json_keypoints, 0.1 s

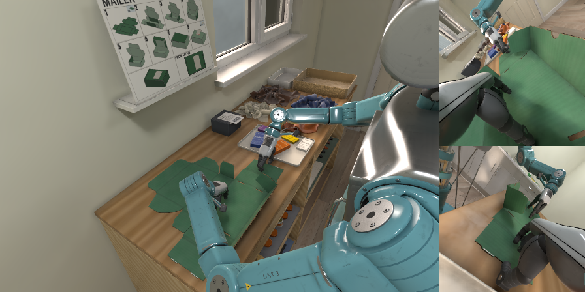R 459 -240 0, 0 10 -99, 4 99 10, 29, tips 17 15 107, 16 75 108, 6 43 74. L 494 43 14, 2 -1 -100, -17 99 -2, 66, tips 15 10 124, 15 -99 126, 6 -44 74. Base. Camera 130 499 686, 49 -65 -58, -82 -57 -6
{"right": {"points": [458.7, -252.6, 119.0, 457.7, -264.5, -2.9, 459.8, -216.1, 2.1], "thumb": [16.7, 15.5, 107.2], "index": [16.4, 75.1, 107.6], "middle": [6.2, 43.3, 74.3]}, "left": {"points": [491.7, 44.4, 134.3, 487.0, 85.2, 13.5, 501.5, 0.0, 15.1], "thumb": [14.6, 10.3, 123.5], "index": [15.1, -98.5, 125.5], "middle": [6.4, -43.8, 74.3]}, "base": [0.0, 0.0, 0.000]}

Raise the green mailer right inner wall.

{"right": {"points": [459.1, -242.0, 118.5, 458.1, -247.3, -2.6, 459.3, -213.3, 0.8], "thumb": [15.0, 21.2, 105.7], "index": [16.3, 75.1, 107.7], "middle": [6.2, 43.3, 74.9]}, "left": {"points": [490.5, 43.3, 117.3, 485.2, 78.3, -2.7, 497.0, 8.3, -2.7], "thumb": [16.7, -5.7, 126.8], "index": [16.5, -94.0, 127.0], "middle": [6.4, -43.9, 73.7]}, "base": [-0.1, 0.1, 0.000]}
